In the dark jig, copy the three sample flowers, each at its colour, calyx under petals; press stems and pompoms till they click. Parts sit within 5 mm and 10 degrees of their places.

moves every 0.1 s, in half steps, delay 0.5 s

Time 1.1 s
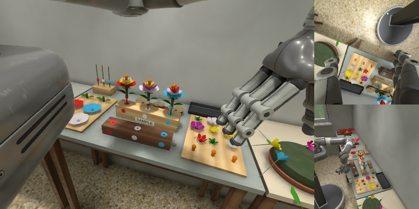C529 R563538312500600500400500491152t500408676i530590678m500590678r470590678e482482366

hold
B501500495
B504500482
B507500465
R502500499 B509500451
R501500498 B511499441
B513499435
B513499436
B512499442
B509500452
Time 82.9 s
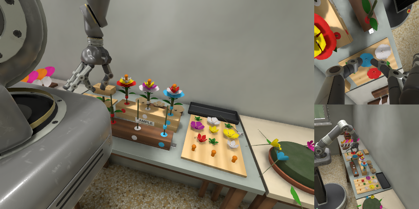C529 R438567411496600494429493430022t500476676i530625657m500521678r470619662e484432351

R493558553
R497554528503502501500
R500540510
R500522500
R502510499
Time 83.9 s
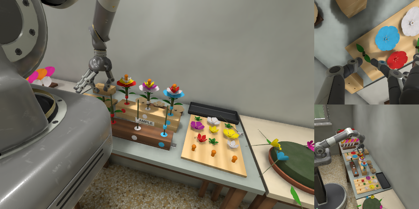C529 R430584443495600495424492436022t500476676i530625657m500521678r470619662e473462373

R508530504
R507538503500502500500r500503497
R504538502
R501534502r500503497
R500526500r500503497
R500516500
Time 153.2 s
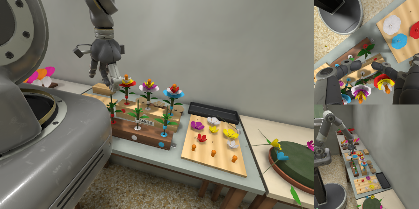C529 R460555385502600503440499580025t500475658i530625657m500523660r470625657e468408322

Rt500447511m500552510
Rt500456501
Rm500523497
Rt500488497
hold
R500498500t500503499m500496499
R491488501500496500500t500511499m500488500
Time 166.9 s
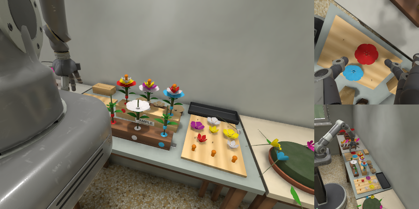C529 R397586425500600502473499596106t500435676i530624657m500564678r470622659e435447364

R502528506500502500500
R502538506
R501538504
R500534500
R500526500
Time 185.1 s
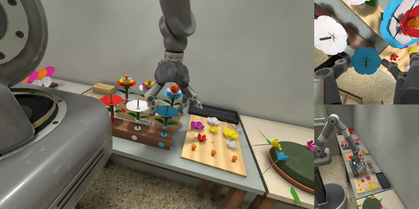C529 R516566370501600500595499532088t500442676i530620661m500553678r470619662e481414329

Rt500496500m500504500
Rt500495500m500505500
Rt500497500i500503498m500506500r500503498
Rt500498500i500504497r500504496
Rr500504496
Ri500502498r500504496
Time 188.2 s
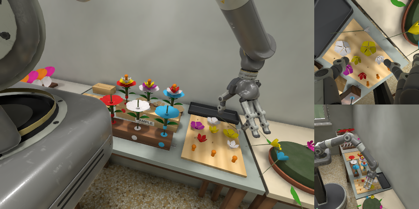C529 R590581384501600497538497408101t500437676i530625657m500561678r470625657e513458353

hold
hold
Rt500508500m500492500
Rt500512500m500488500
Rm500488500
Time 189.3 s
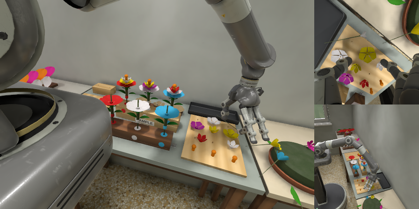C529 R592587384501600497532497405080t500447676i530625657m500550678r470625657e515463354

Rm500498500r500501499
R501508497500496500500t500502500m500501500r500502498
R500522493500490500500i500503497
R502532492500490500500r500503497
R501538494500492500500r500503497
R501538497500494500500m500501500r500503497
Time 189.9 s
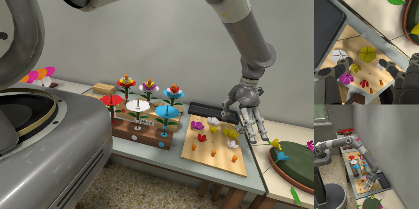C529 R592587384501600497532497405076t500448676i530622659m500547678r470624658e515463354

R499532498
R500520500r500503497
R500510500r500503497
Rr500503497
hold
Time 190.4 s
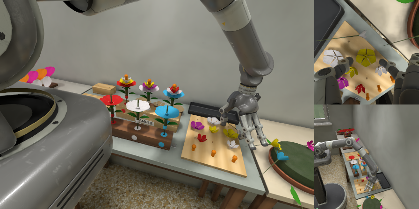C529 R592594383501600497539497408075t500449676i530622659m500547678r470619662e517466354

hold
Rt500505500i500502498m500495500r500509492
Rr500509492
Rt500505500m500495500
Rt500505500m500495500
Rt500505500
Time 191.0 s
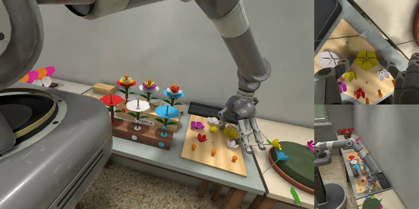C529 R592598383501600497539497408075t500449676i530622659m500548678r470616665e519469354

Rt500502499i500502498m500496499r500504497
Ri500501499r500502498
Rt500502499i500499500m500496499r500501499
Rm500497500r500498501
Rt500503500i500501499r500496503
R500490500r500495504
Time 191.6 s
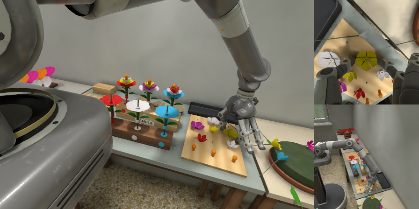C529 R592598383501600497539497408063t500455676i530621660m500542678r470620661e519469354

R499470498
R499452498500496500500
R500444500500494500500
R496442501500494500500
R490440500500492500500
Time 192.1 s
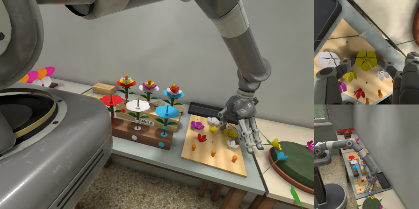C529 R592598383501600497539497408062t500456676i530616665m500541678r470619662e519469354

R484436498500490500500
R476434497498490501500
R461436493498490501500
R446440491500488500500
R432448488500486500500
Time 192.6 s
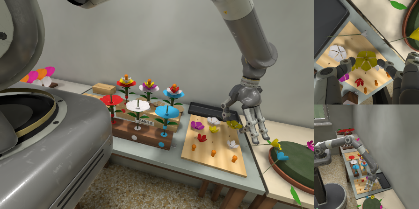C529 R592584383502600498543497410061t500456676i530617664m500541678r470616664e516460353

R418456486498484501500
R408466485499484503500
R401470485499482503500
R397474483498482501500e443440466
R396474486498482501500
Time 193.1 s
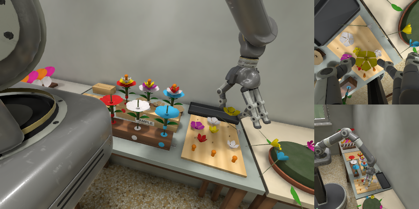C529 R581566381503600498553497415061t500456676i530617664m500541678r470616664e506443349

R397474487498480501500
R398474492498480501500
R397474495498482501500
R397474497498482501500
R397474502498480501500
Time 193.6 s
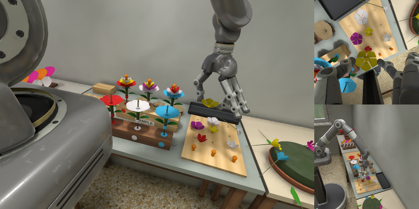C529 R554557376503600499567497425061t500456676i530617664m500540678r470616664e489425341

R397474505499480503500
R398474506499480503500
R397474509498482501500
R397474512498482501500
R398474516498482501500
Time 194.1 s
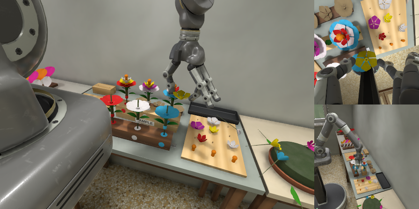C529 R525550375504600499579497439061t500456676i530617664m500540678r470616664e473412329

R399474518498482501500
R399474518499482503500
R399482518499484503500
R399498518498484501500
R413526518500484500500
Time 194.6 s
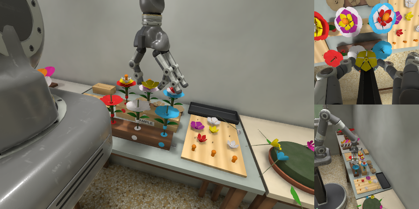C529 R496543377503600499589497455061t500456676i530617664m500540678r470616664e461405316

R439558513501488502500
R465566505499490503500
R487554502
R498534501501496502500i500503498m500496499r500499500
R500516500
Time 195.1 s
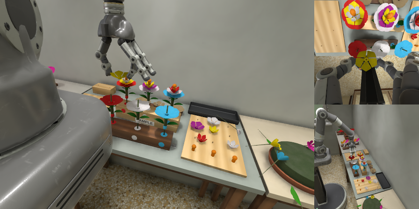C529 R468539382504600499596496471061t500456676i530617664m500540678r470616664e455403310

R500506500
hold
hold
hold
R500504500
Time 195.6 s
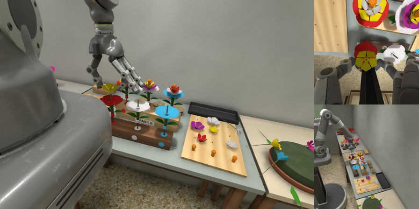C529 R461553384503600499597497478060t500456676i530618663m500540678r470615665e451407321

R501510502
R501514502
R500518500
R499522498
R500524500
R500528500
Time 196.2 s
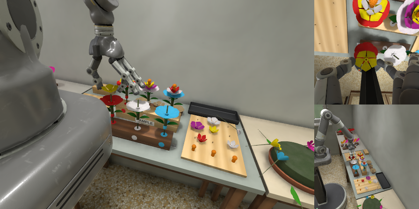C529 R461554384503600499597497478060t500456676i530619662m500539678r470615664e451408322

R500530500
R500520500
hold
hold
R502498499
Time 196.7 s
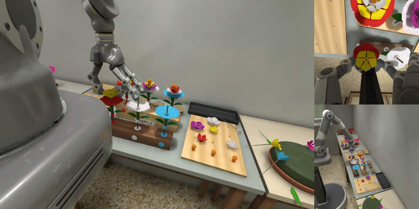C529 R461560384503600499597497478060t500456676i530619662m500539678r470615664e450410327

Rm500498500
Rt500501500m500499500
R500500500t500499500m500501500
Rt500497500m500502500
Rt500496500m500504500
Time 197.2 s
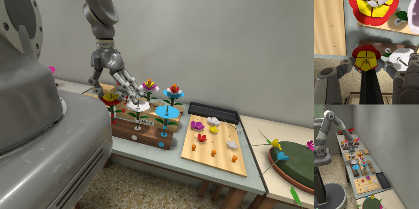C529 R461563384503600499597497478060t500456676i530619662m500539678r470615664e450412330

Rt500495500m500505500
Ri500503498m500506500r500505497
Rt500497500i500504496m500505500r500507495
Ri500504496r500507495
Ri500504496r500504496
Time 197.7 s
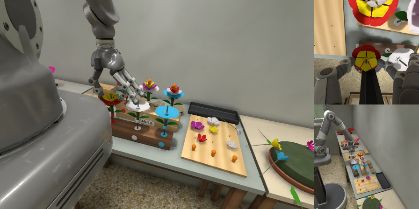C529 R461563384503600499597497478063t500455676i530619662m500541678r470615664e450412330

R500496500i500505496r500503497
R500478500
R503458501500502500500i500505496r500503497
R511438502500504500500i500502498r500503497
R525426505500504500500r500503497
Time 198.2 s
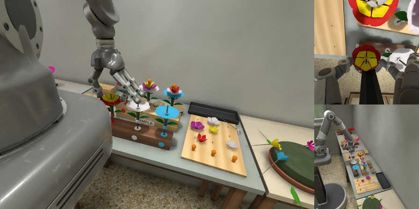C529 R461563384503600499597497478073t500451676i530620662m500547678r470623659e450412330

R547432509500504500500i500501499r500503497
R569448513500506500500r500503497
R586472519499506498500r500503497
R597492521499506498500r500503497
R599502522498506501500r500504497
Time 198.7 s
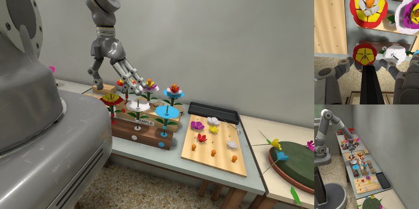C529 R462552384503600500597497476074t500450676i530624658m500548678r470619662e451408323

R601504521500508500500
R603506520500508500500
R601506521500508500500r500505496
R601506521502508499500r500505496
R601506521501508497500r500504496
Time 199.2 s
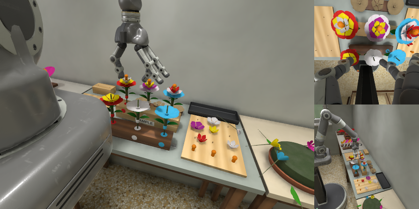C529 R484543389503600500595497470074t500450676i530623659m500548678r470616664e457406319

R600504519501508497500
R601504521502508499500r500503497
R601506521502508499500r500503497
R600506519500508500500
R598506520500508500500
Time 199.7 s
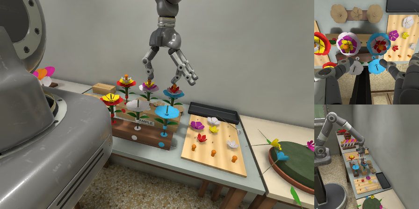C529 R513544395502600499593498463074t500450676i530623659m500548678r470623659e467412331

R599506522502508499500
R601506521502508499500r500503497
R600508519502508499500
R597520519502506499500
R591534520501506497500r500503497
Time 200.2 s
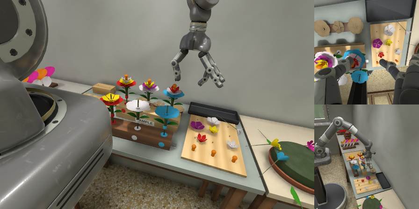C529 R541546400502600498590498456074t500450676i530623659m500548678r470621660e479422342

R577556518501508497500
R559578513502508499500r500503497
R536592507502506499500r500503497
R517598503502506499500r500506494
R504596502503506498500
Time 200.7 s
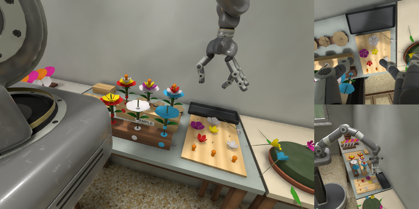C529 R569549406502600498587498450074t500450676i530623659m500548678r470620662e496437350

R500588500502506496500
R499566498
R498542501
R498522501
R497510499
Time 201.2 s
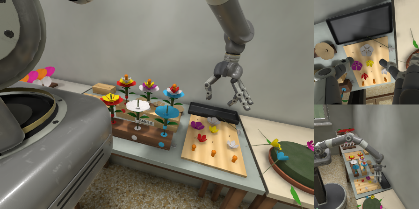C529 R581573409501600498583498444074t500450676i530623658m500548678r470618663e509458357

hold
R500500500
hold
hold
R501514497500498500500
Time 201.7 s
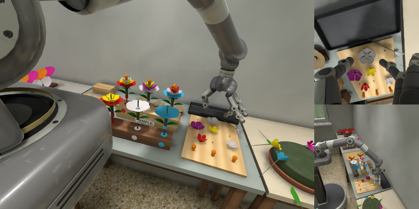C529 R581586409503600498582497443074t500450676i530623658m500548678r470619662e511466359

R502528492500496500500
R503538493
R501540497500498500500
R499534498500498500500
R499526498
R502514499
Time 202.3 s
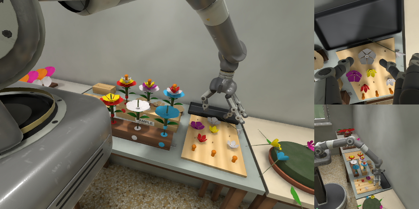C529 R581589408503600499583497444074t500450676i530623658m500548678r470619662e511467359

R501506502
R500502500
hold
hold
hold
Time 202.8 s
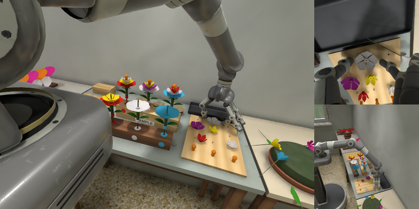C529 R581598407502600498583497445074t500450676i530623658m500548678r470619662e513473360

Rt500505500m500495500
hold
Rt500505500m500495500
Rt500505500m500495500
Rt500502500i500501499m500497500r500505496
Ri500499501r500503497
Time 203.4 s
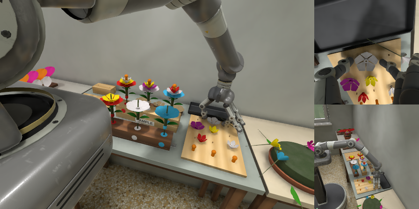C529 R581598407503600499583497445074t500450676i530623658m500548678r470619662e513474360

Rt500502500i500498502m500497500r500502498
Ri500498502r500500499
R500488500r500501499
R500468500t500503500
R495450496i500499500
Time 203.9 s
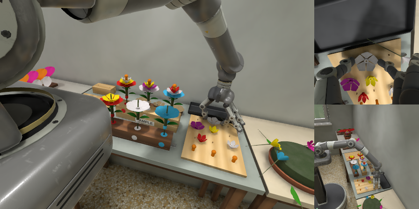C529 R581598407503600499583497445063t500455676i530623659m500542678r470620661e513474360

R490438490m500497500
R480436477e482430481
R463438460498502501500
R449442445
R437448436500502500500
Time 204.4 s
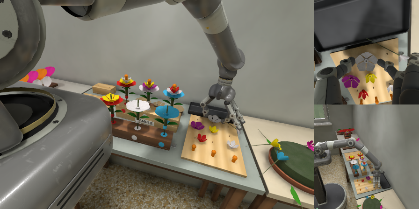C529 R581593407503600499583497445062t500456676i530620662m500541678r470616665e513471360

R431454433
R428454433498502501500
R424454438497504502500
R420454446
R414454455499502503500
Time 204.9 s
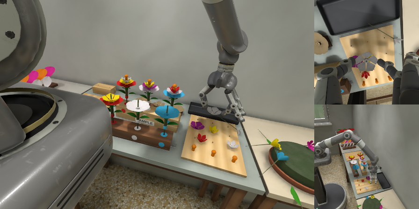C529 R572577397503600499583497444061t500457676i530614666m500541678r470616665e506450354

R411454461
R408454468498502501500
R406454475
R408456478497502502500
R412462480497504502500
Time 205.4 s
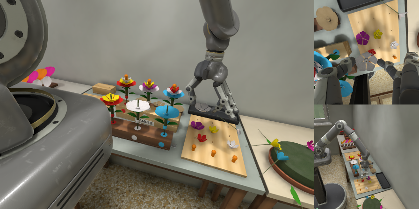C529 R550564380503600499582497442061t500457676i530614666m500541678r470616665e491427343

R431482484
R460510491
R483522497
R496516501
hold
